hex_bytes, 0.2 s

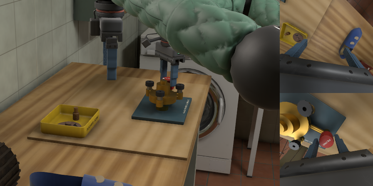R 111 468 1470, 0 100 0, -49 0 87, 49. L -60 306 1046, 0 100 0, 14 0 -99, 110. Camera 553, 1 33 94, 100 -4 0

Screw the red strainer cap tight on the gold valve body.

8038048028008007EF8E68007FF800800800800000
